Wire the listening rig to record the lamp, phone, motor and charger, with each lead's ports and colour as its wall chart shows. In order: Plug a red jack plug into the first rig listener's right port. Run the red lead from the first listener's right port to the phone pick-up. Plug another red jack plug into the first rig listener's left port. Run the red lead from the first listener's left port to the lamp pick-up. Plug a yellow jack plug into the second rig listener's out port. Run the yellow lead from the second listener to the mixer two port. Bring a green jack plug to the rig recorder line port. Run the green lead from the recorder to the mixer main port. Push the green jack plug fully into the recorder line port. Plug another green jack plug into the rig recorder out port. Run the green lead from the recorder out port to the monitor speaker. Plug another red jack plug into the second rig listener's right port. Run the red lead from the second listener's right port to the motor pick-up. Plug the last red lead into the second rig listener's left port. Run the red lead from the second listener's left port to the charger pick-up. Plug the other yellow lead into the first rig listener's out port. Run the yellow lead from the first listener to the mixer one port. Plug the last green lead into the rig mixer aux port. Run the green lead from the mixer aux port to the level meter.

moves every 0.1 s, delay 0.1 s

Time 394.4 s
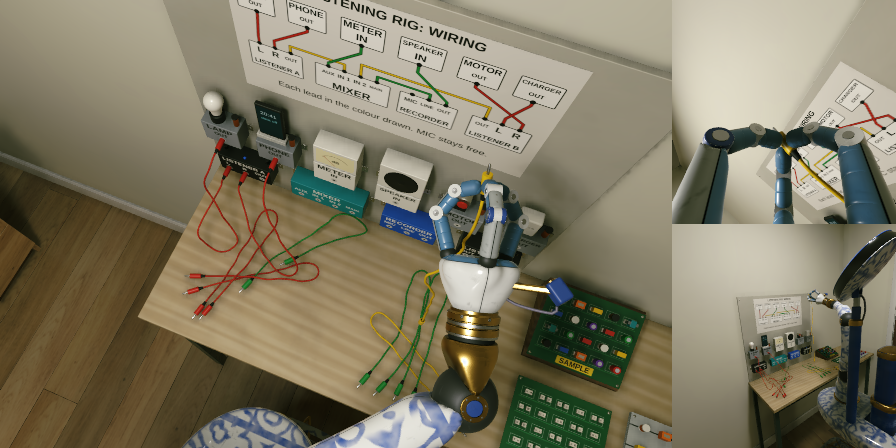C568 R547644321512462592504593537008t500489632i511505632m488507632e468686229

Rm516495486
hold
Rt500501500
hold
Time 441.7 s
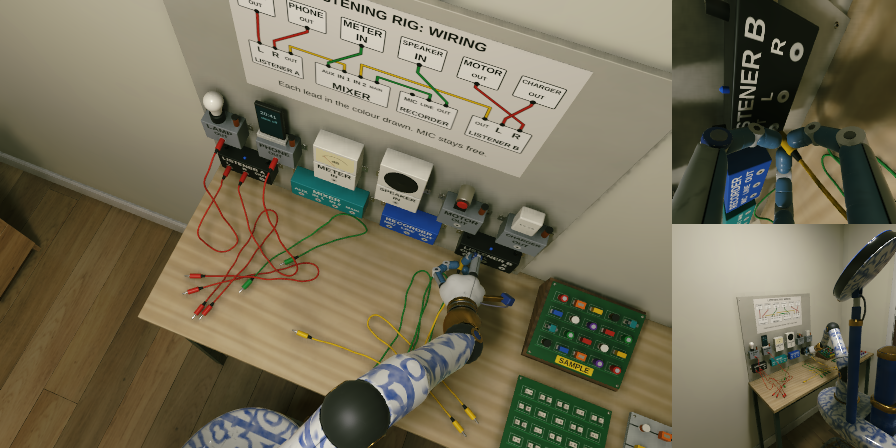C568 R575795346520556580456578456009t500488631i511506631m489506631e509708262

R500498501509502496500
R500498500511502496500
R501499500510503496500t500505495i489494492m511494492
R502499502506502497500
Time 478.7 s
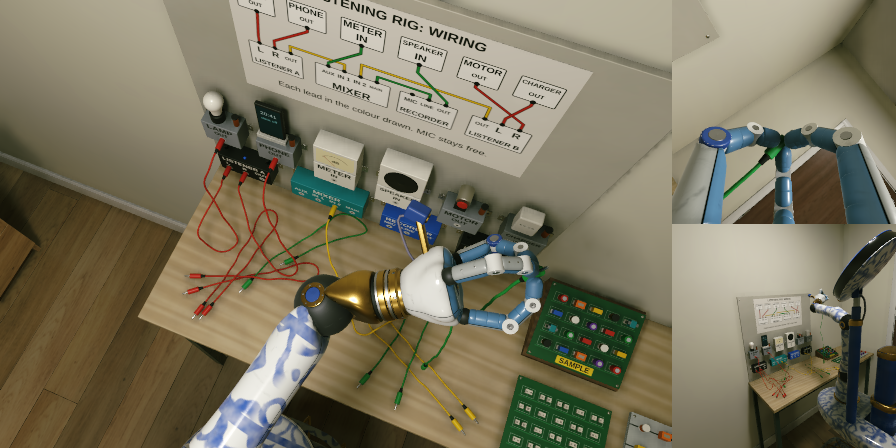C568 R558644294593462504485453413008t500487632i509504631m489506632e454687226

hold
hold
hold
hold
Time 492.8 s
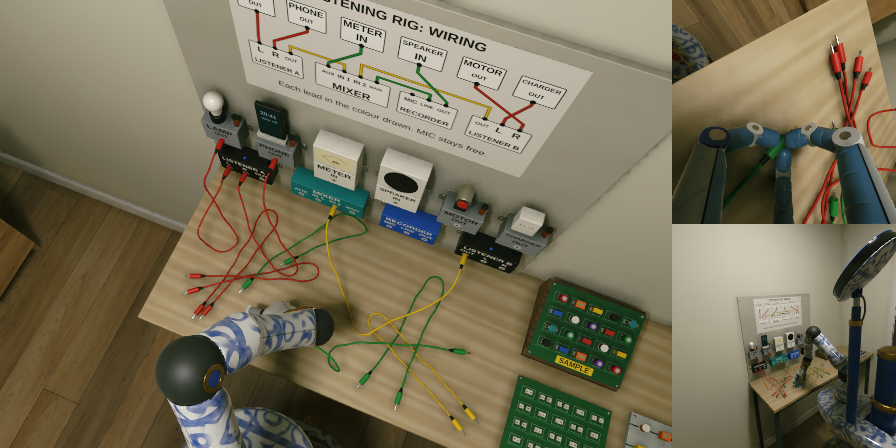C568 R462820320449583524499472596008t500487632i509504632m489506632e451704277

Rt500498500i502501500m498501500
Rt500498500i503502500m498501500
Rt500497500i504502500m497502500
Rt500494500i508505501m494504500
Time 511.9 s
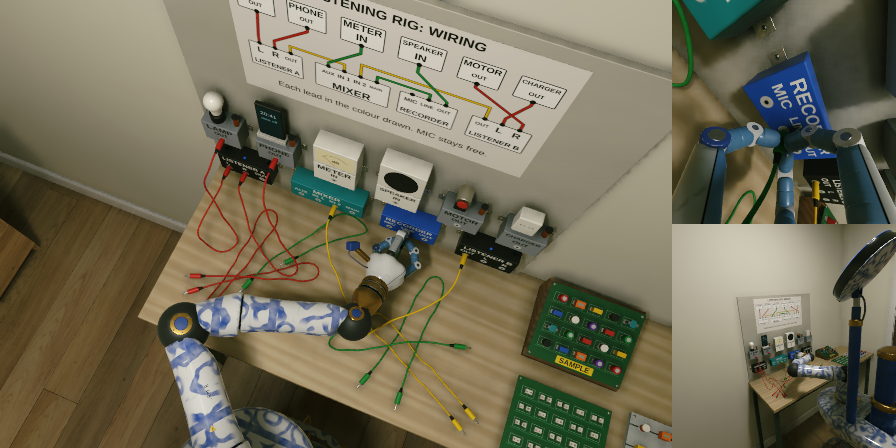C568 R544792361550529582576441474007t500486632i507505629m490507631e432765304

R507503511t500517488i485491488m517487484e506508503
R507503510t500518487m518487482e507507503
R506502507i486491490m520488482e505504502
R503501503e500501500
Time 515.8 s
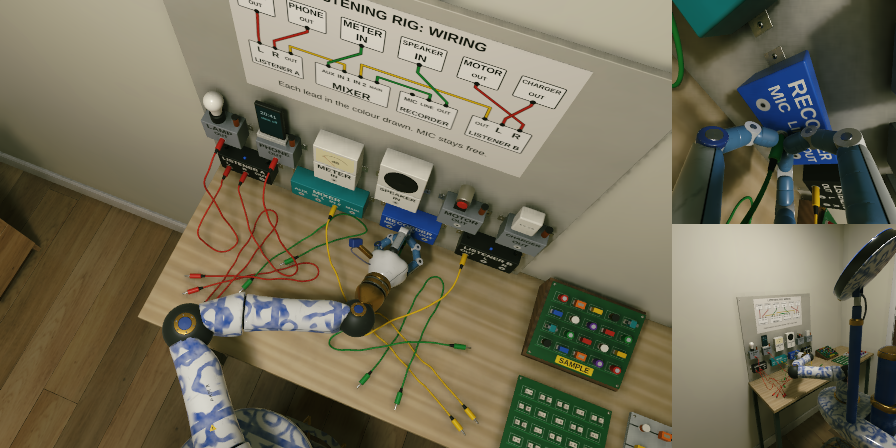C568 R545792363550529582576441474007t500485631i507505626m492506630e433768305

R500501498
R500501497
Rt500517487i484490487m518488481
hold
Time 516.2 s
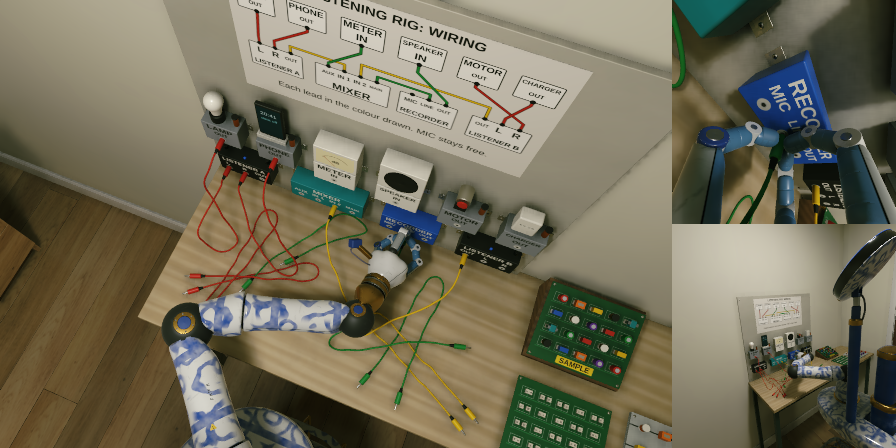C568 R545792362550529582576441474006t500485632i507505628m492507632e432768305

hold
Rt500509494i491494494m510493491
Rt500499500i499500500m501500500
Ri501500500m499500500
Rt500498500i501501500m498501500
Rt500498500i502501500m497501500
Rt500498500i502502500m497501500
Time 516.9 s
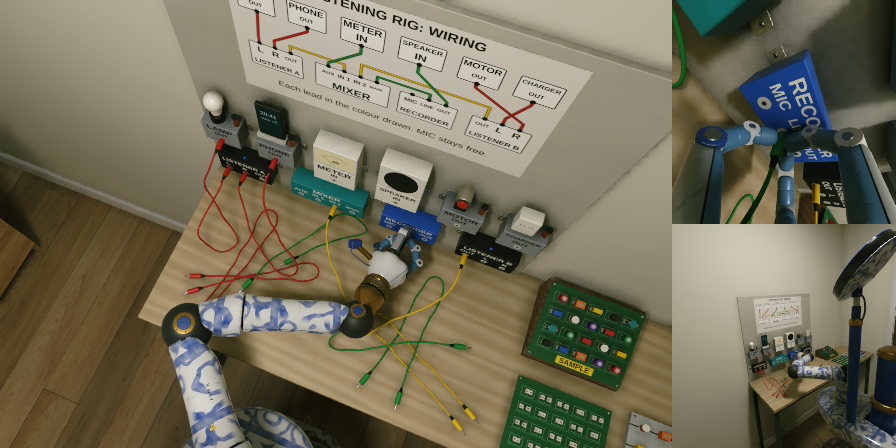C568 R545793362550529582576441474009t500483633i508505628m492507632e432768305

Rt500497499i503502500m497501500
Ri502501500m498501500
Rt500499499m498501500
Rt500501500i503501502m496501500
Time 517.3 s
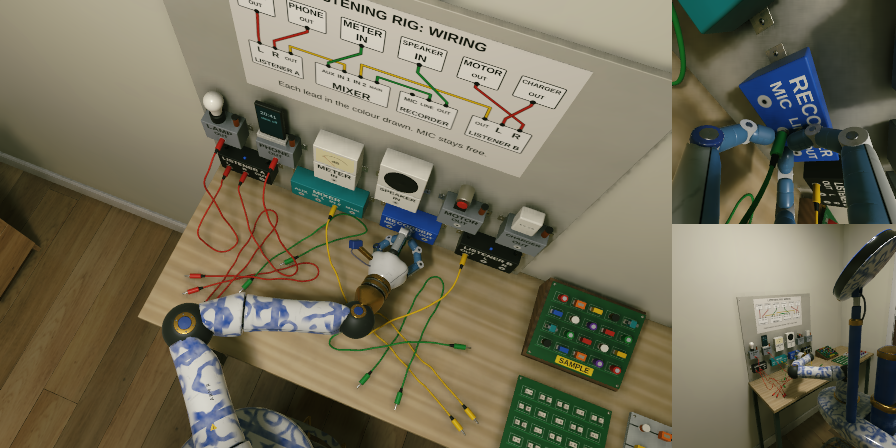C568 R545793362550529582576441474016t500480632i511507628m488509632e432768305

Rt500502501i504502503m496501501
hold
Ri503501503
Rm499500500
hold
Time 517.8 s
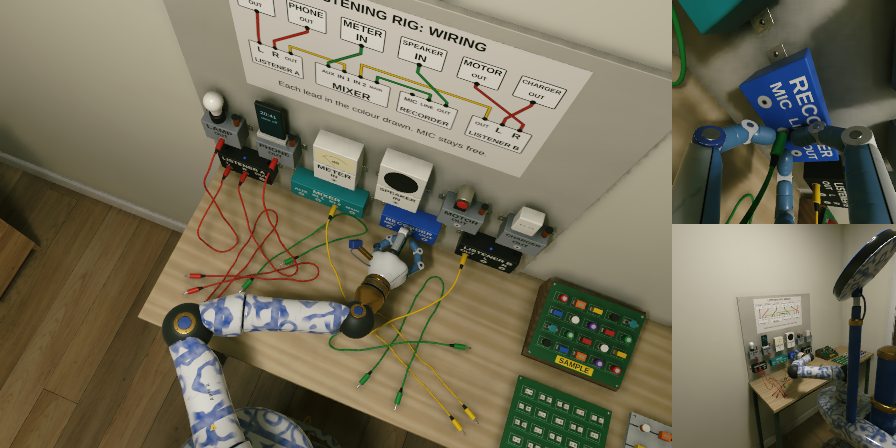C568 R545793362550529582576441474020t500481633i515509632m484510633e432768305

R500500500492504499500t500499500i502501500m498500500
R499501500478511498500i502502500
R496499498476511497500t500498500i504503501m498501500
R495496496487506498500i506502502
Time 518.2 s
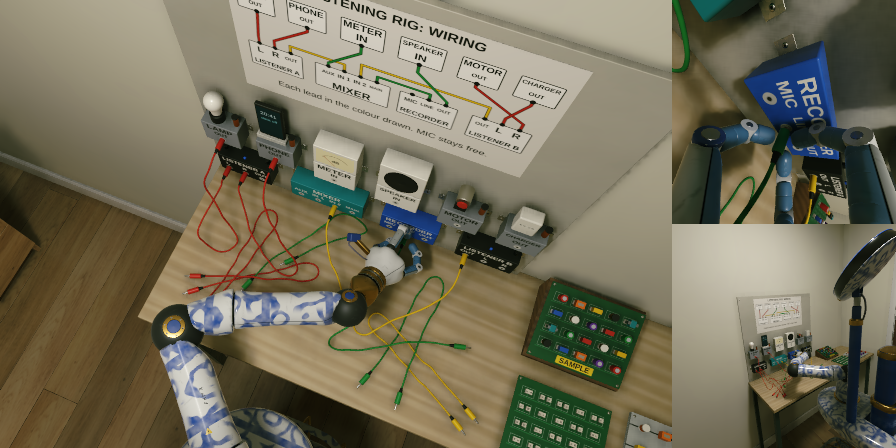C568 R545793360558542570573435479021t500481633i513510630m483510633e429763303

R494494492i508501503
R491490487
R489486484i501500500
R487484482i498499500
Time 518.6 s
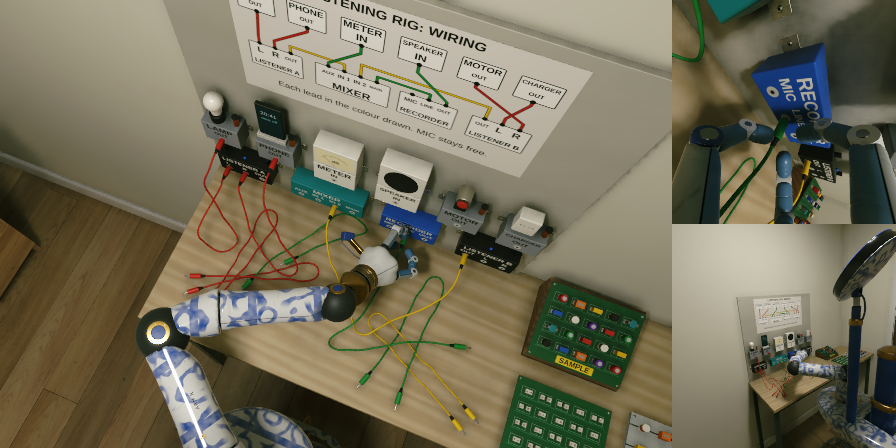C568 R541790356561546565571433481027t500479633i520511633m482510633e424756300

R490483483496501502500e490479488
R496483486491503505500
R501483488487505507500
R503483489486506508500
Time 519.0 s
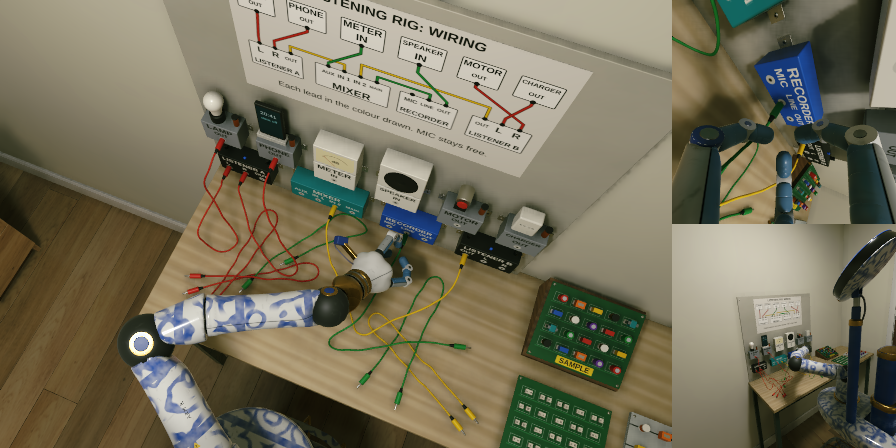C568 R538783349560554559574435484026t500479633i518510633m482510633e421746295

R503483489487505508500
R503483489487505508500
R503483488486506508500
R503484488486506507500
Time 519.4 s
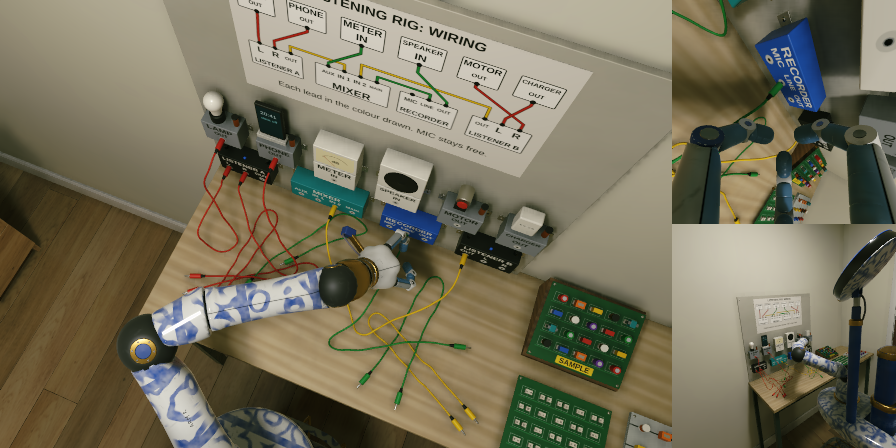C568 R539776343556571542581442491026t500479633i518510633m482511633e426733291

R503484489486506507500
R503484489486506508500
R503485489486505509500
R503485489486505509500
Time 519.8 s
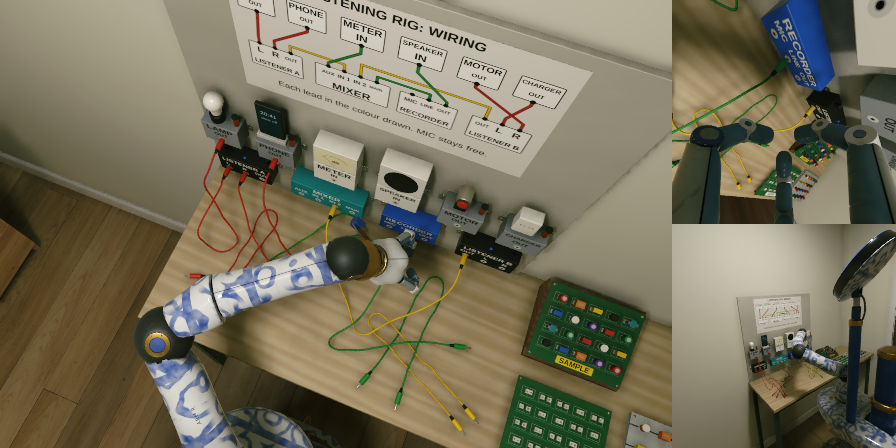C568 R540770337550584521586450495026t500479633i518510633m482511633e432731294

R502488491490504506500
R501495496495502503500
hold
hold
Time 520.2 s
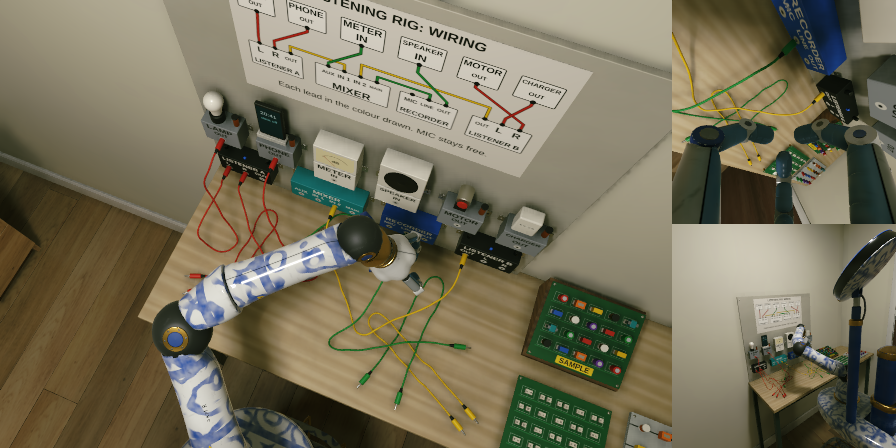C568 R540766334544589508590456496026t500479633i518510633m482511633e440729296

R500500500
Re500493495
Re502475484
Re505462474
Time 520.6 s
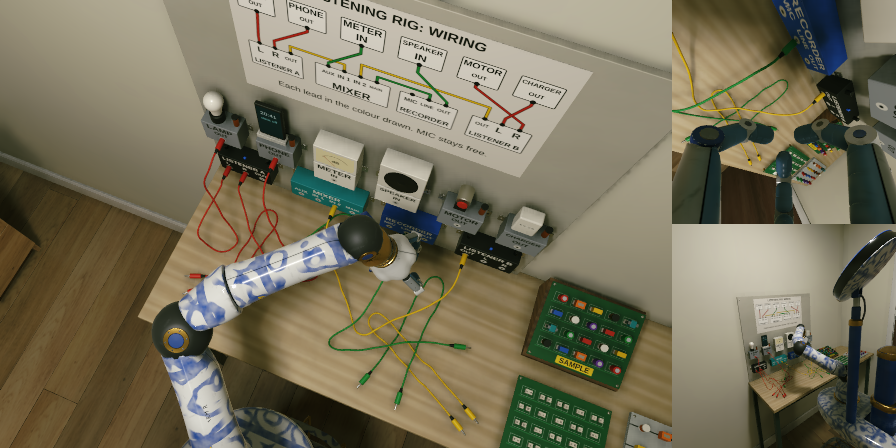C568 R541766334544589508590456496026t500479633i518510633m482511633e440728296

R499499500e509461471
Re513464471
R499498501e517467472
Re520471473
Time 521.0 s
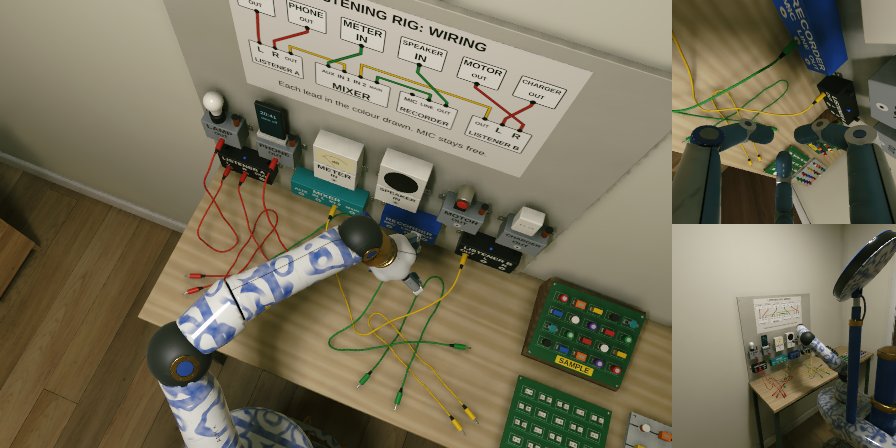C568 R540766334544589508590456496026t500479633i518510633m482511633e445712284

Re522475474
R500499500e523478475
Re524481477
R500499500501500499500e523485479
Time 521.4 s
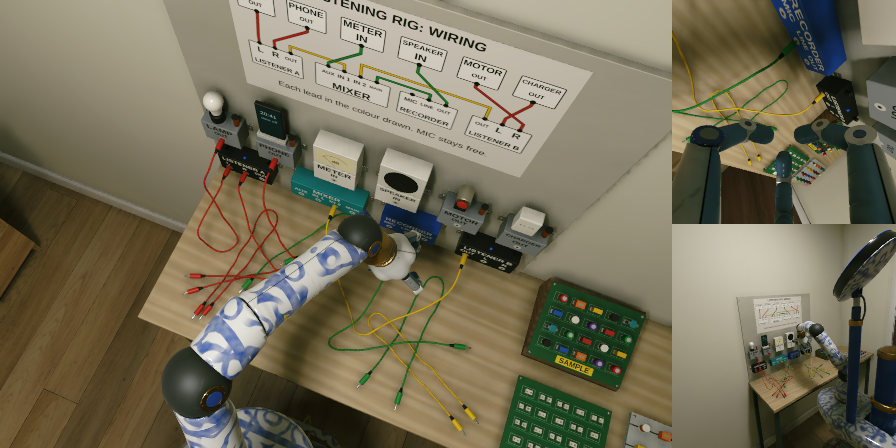C568 R540766334544589508590456496026t500479633i518510633m482511633e455700273

R500499500e523488481
Re523491483
R500499500e522493486
R500499500e517495489
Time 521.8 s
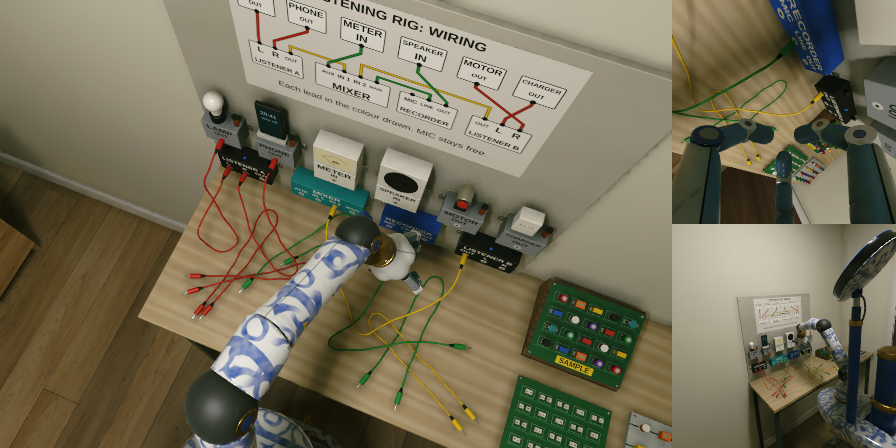C568 R540766334545589508589455496026t500479633i518510633m482511633e465695265

R500499500
hold
hold
hold
R507509492506508506500
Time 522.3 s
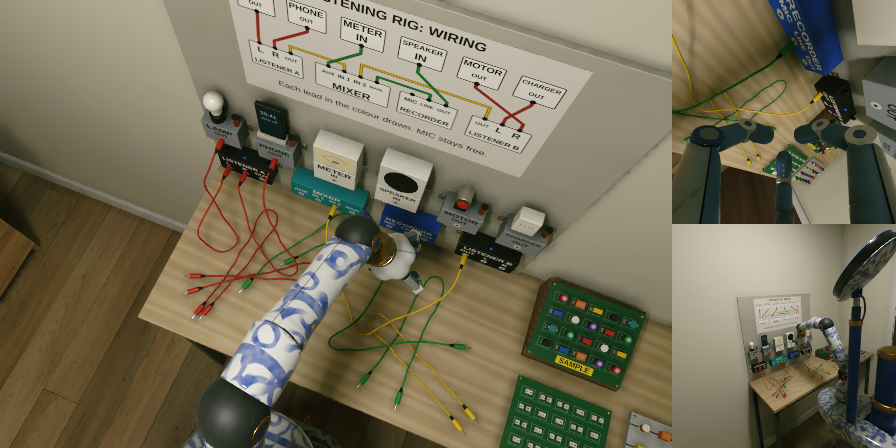C568 R540766334545589508589455496026t500479633i518510633m482511633e469694262

R514517485513516512500
R516518482516519514500
R514516484518521514500
R512515486519522513500
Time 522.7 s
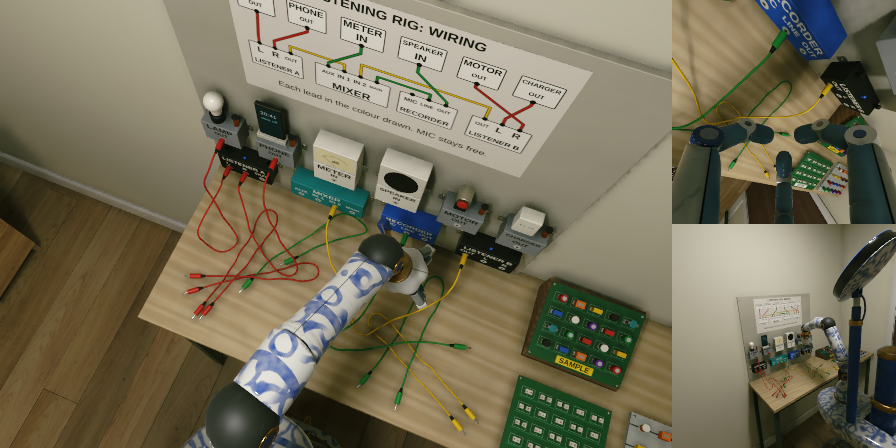C568 R545772329534593515591471472026t500479633i518510633m482511633e473693259

R511514486519522512500
R510513487518523512500
R510512488517524511500
R509512489517525510500
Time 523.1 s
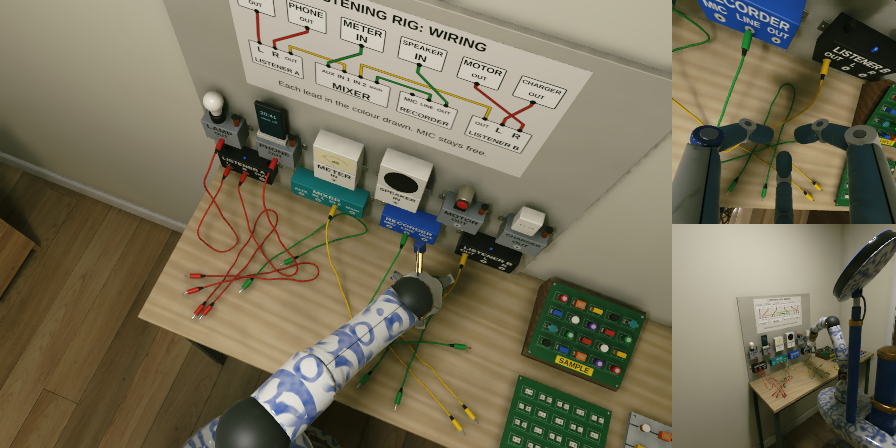C568 R549778324525592531578500438026t500479633i518510633m482511633e476691254

R508512489517526509500
R509512489516526509500
R509512489515526508500
R509513489514527508500
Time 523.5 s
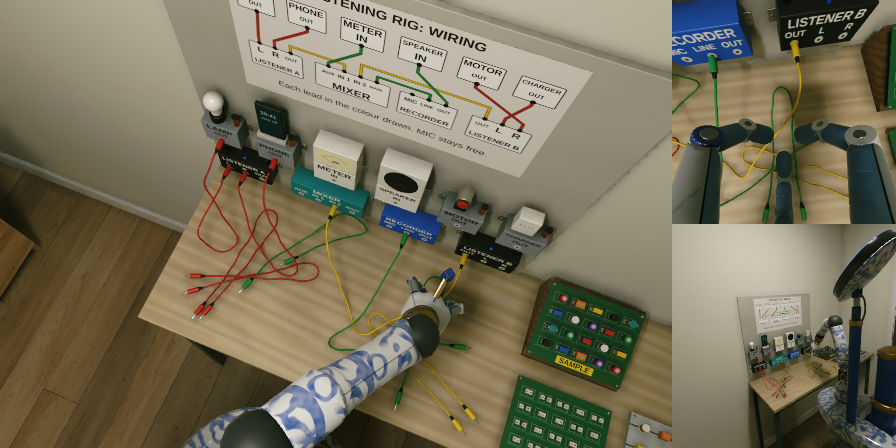C568 R553784319527586544546528416026t500479633i518510633m482511633e478691251

R508513489514528507500
R508513490513528507500
R509512489511528507500
R509513489510529506500
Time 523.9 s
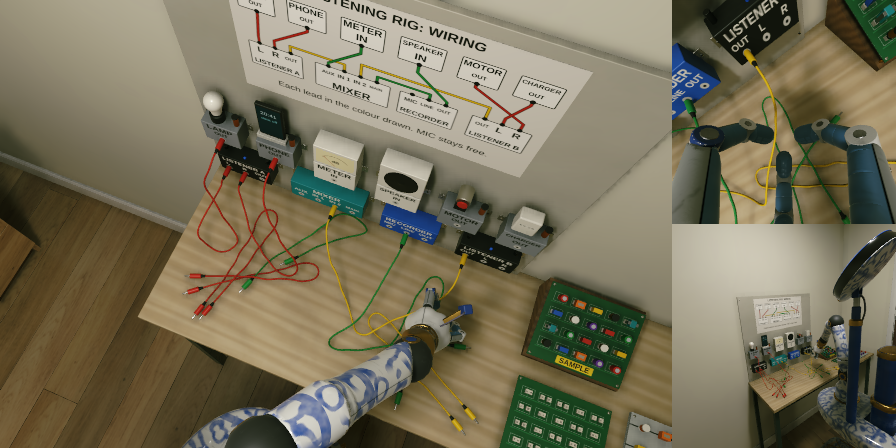C568 R558789315537579548505550413026t500479633i518510633m482511633e479690249

R509514490510529506500
R510515489509530506500e510503501
R510516488508530506500e517503498
R511516488508530506500e518504501
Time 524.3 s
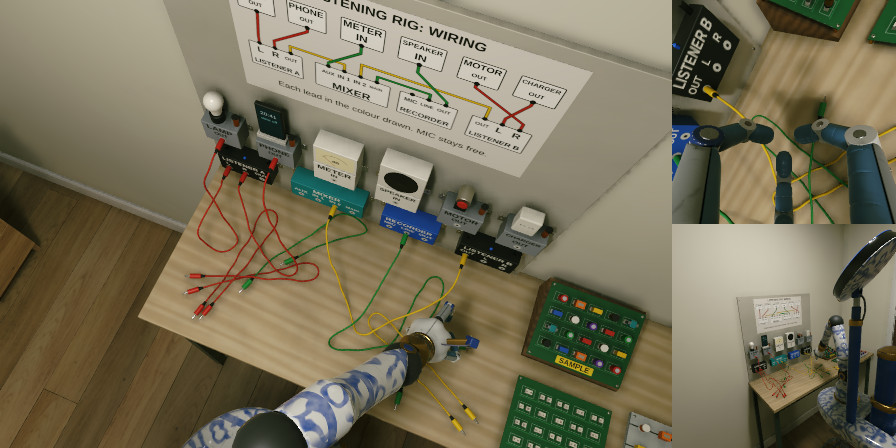C568 R562795309550577539463560430026t500479633i518510633m482511633e482691250

R512517488507530507500e514506509
R511520489506530507500e513509515
R511521489505529507500
R510523490503525507500
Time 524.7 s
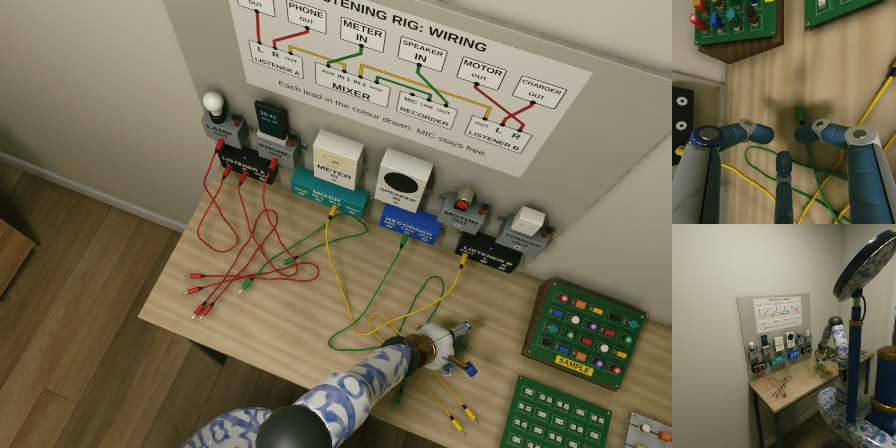C568 R567803304557579523431561462026t500479633i518510633m482511633e489694253

R507522494502519506500
R503514498501510503500
R500504499500503501500
hold
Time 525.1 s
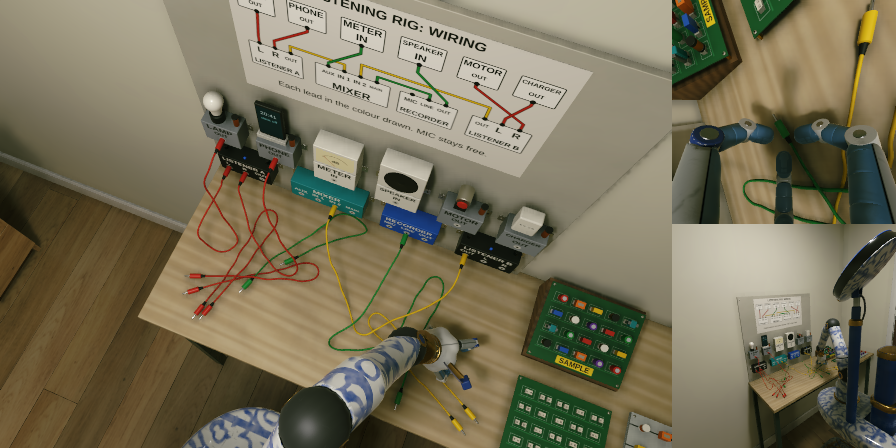C568 R570812300555583510418556486026t500479633i518510633m482511633e495698259

hold
hold
hold
R501499500
hold
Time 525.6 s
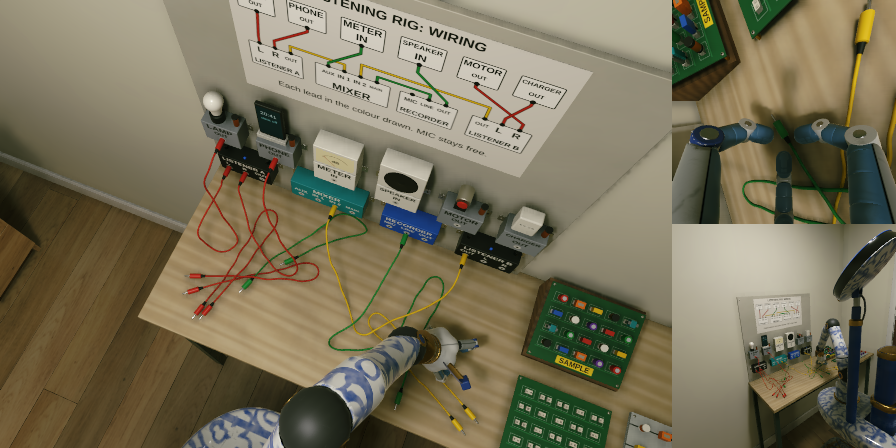C568 R570812300555583509418555486026t500479633i518510633m482511633e495698259

hold
hold
R507502506500499500500
R513505511500498499500
R512509509
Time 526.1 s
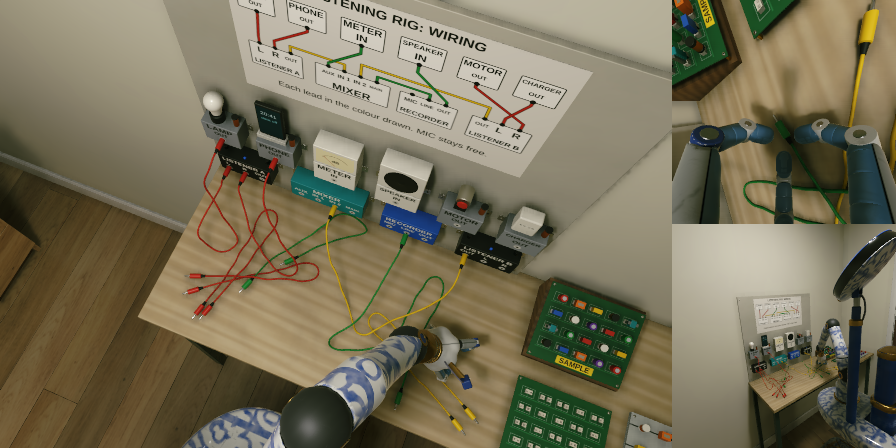C568 R572812301555583510418556486026t500479633i518510633m482511633e497699259

R507511506
R504511503
R501510501500501500500
R500506500501508500500
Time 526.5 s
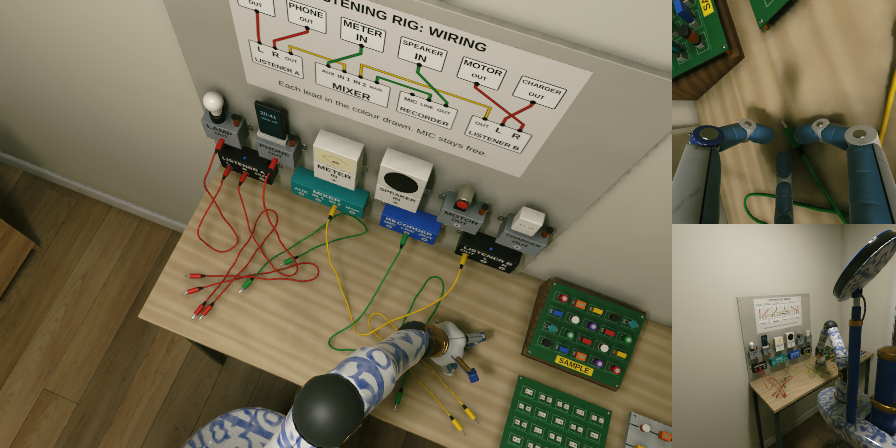C568 R575817304555583510419556485026t500479633i518510633m482511633e500703264

R500502499501516500500
R500501500500520500500
R500500500499519500500
R499500500500512500500
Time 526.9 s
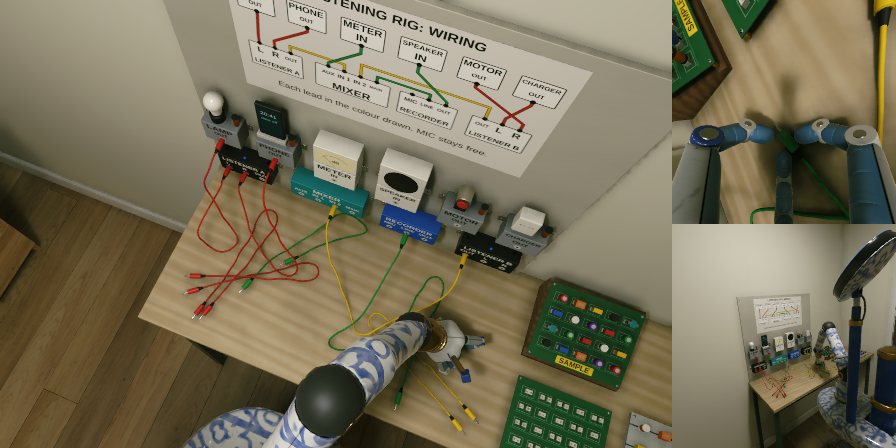C568 R575819303556583499417556502026t500479633i518510633m482511633e500705267

hold
hold
hold
R501503500499501500500t500503500i497498500m502499500
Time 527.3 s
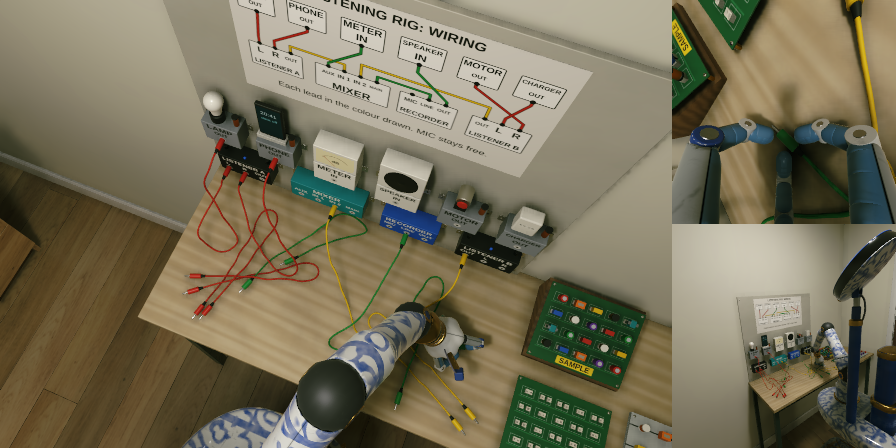C568 R575819303556583493418556511026t500479633i518510633m482511633e501706269

R501505501500502500500t500505500i495497500m507496500
R500504501500502500500m506496500
Rt500504500i495498500
Rt500504500i495499500m504498500
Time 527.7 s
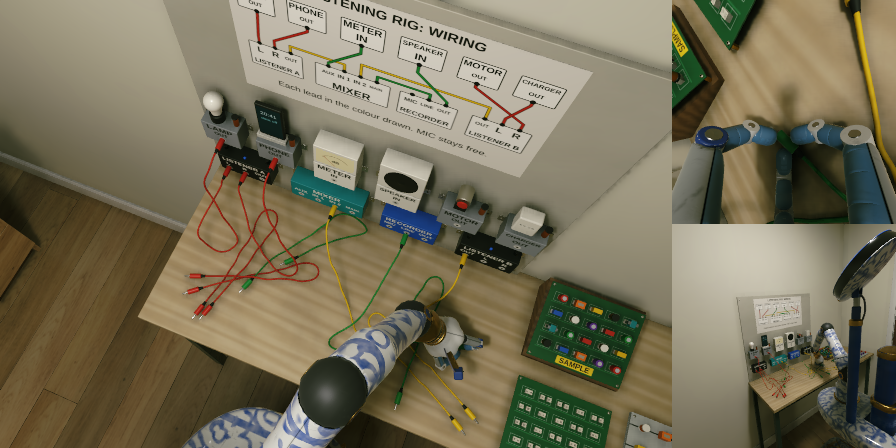C568 R575820303556583492418556512017t500483633i515507633m486508633e501708270

Rt500504500
Rt500500499i498500499m502499499
Rt500502497i495498496m504498496
R500500500t500501498
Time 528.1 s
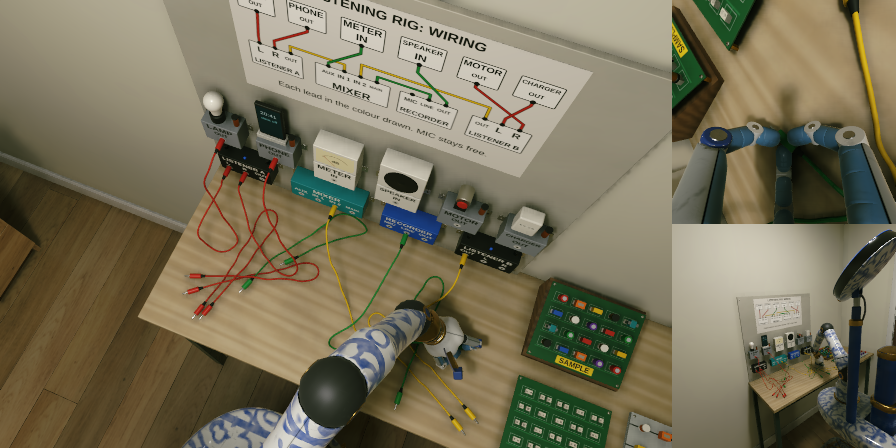C568 R575820303556583492418556512011t500487633i512506633m488506633e501708270

R500494500t500504498i493498496m506497496
R500487500500499500500i492498496m507497496
R500482500500498500500m508497495
R499478500500497499500i491497495m510496495
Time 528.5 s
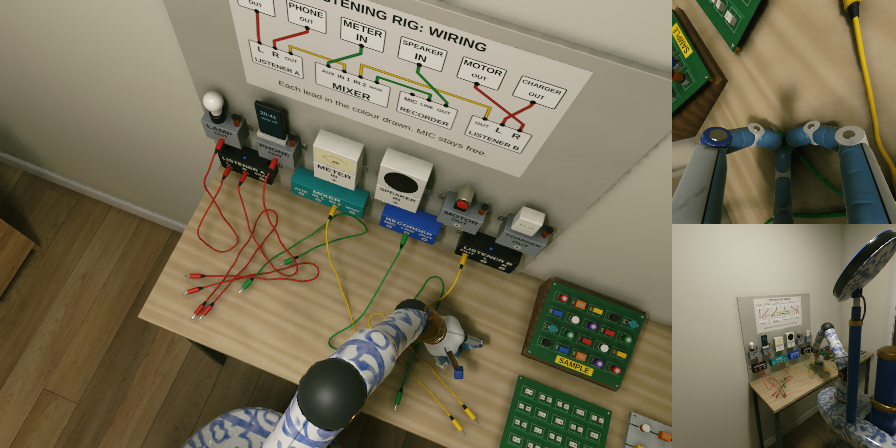C568 R575816304556583492418556511008t500489630i512505632m488505632e500705267

R493473502500494498500t500502500i490497494m510496494
R485469505499491498500t500503499i489497493m511496493
R471472510498488497500i488497492m512496492
R459478515498485496500i487496491m513496491
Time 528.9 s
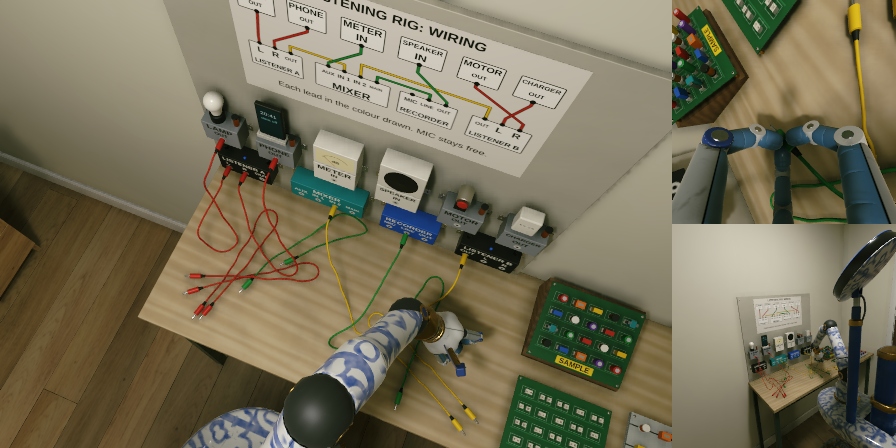C568 R572806305558581497419558504008t500490630i512504633m488505633e495700262

R451485518498483496500t500503499i487496490m514495490
R449490518498481496500t500503499i486495489m514495489
R449492519498479495500i485495489m515495489
R448493519498478495500
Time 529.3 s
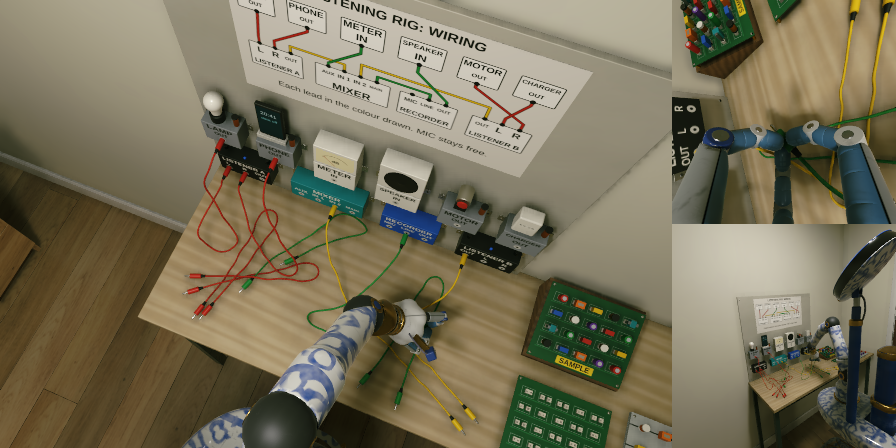C568 R552798313562578510425563482007t500491630i512504633m489505633e483693256

R448493519498478495500
R449492519498477494500i485496489m515496489
R449493520498477495500
R449493521497478495500t500502500
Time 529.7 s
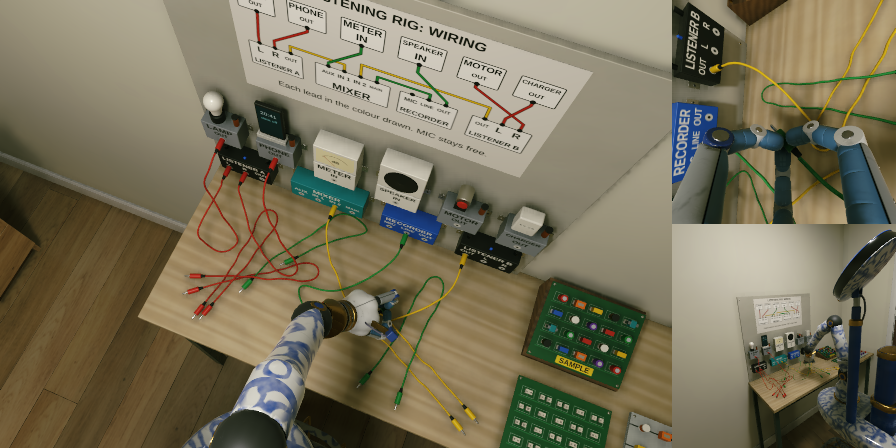C568 R529795322562572530441568456007t500491630i512504633m489505633e474690250

R453494525497478495500
R458494532498479495500m515496489
R471497541499480496500i485497489
R485500548499482496500
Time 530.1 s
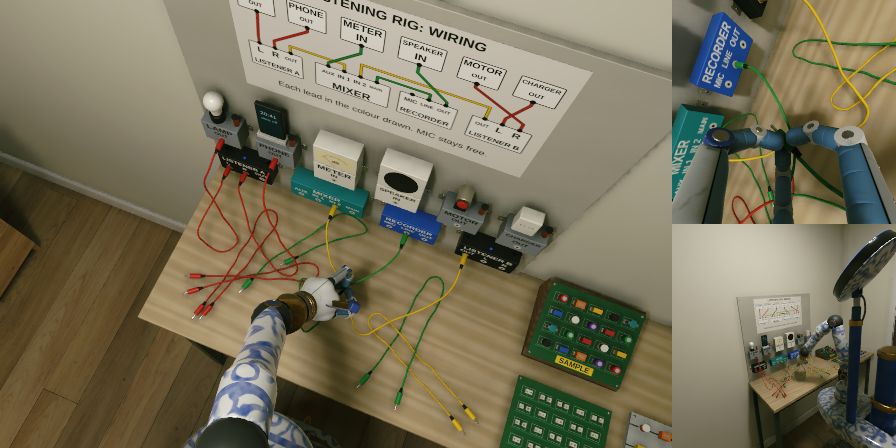C568 R508792334555569546465570438007t500491630i512505633m489505633e470689249

R499503549499484496500t500501501i486497490m515497490
R509504546499487497500
R513504537500490498500t500500501m514497490
R513503529501493499500t500499501i486498490
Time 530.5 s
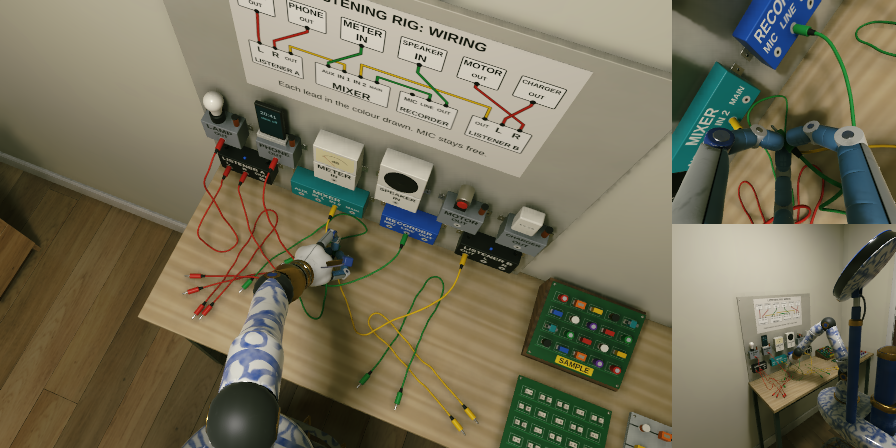C568 R506793355547568557485569429007t500491630i512505633m489506633e473694261

R511501522t500499502i487498491m513497490
R509501518500499500500t500503499i489496493m511495493
R506501510t500504498
R503500503501500500500
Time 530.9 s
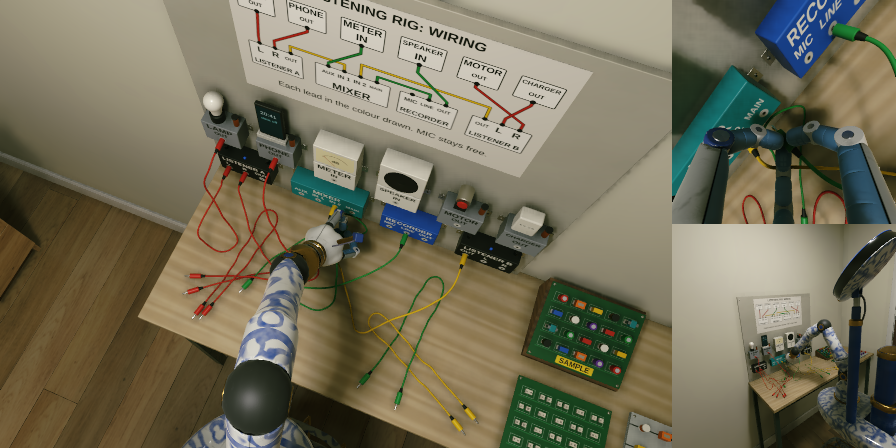C568 R510795366544568559490569428007t500491631i512505633m489506633e476698268

R501499500t500503498i489496493m510495493
Rt500501500i490497494m509495494
Rt500500501i491497495m508496495
R500500500i492498495m508497495
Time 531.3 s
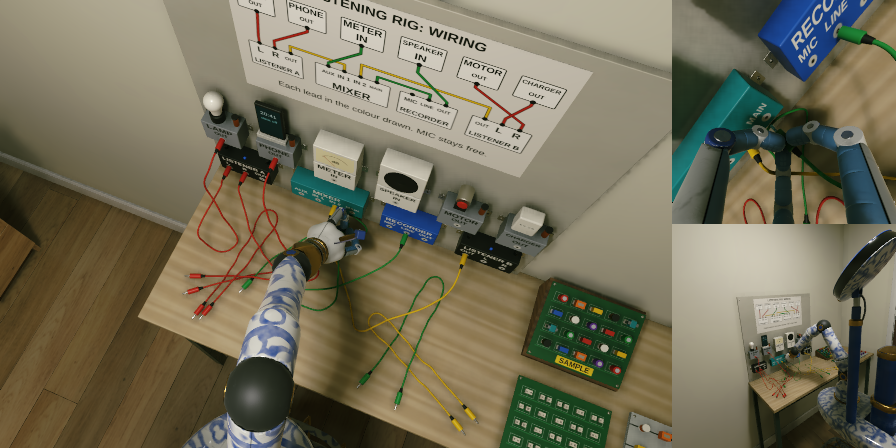C568 R511794367544567560490570429006t500492629i512504634m489505634e477698269

R501500502501501499500t500499502i493498496m507497496
R502501505501504499500i494499496m506498496
R502501506501505500500t500498502i494499497m505498497
Ri495500497
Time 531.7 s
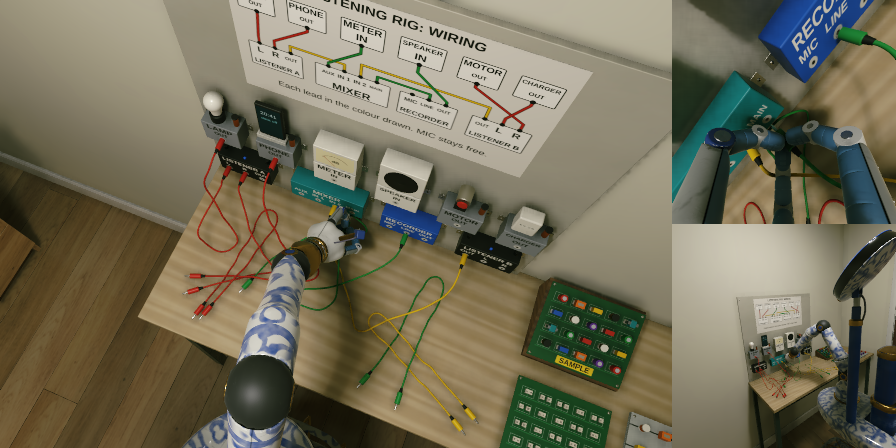C568 R511795368546566559489570430006t500492630i512504634m489505634e476699270

Rm504499497
Rt500499501i496500498
Rt500499501m504499498
hold
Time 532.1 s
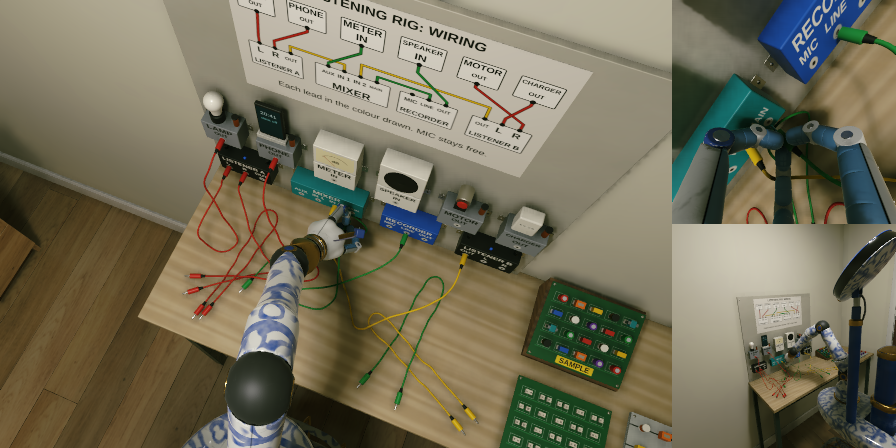C568 R511795368547566559488571430007t500490631i512504634m489506634e476699271

hold
R501500502
R501500503
R502500504
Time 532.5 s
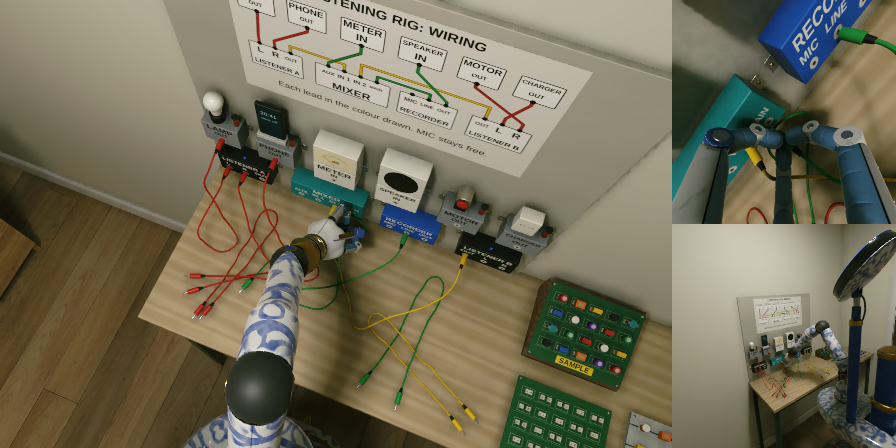C568 R512795369547566559488571430008t500490632i512504634m489506634e476699271

R502499504m503498498
R502499504
R501499504
hold
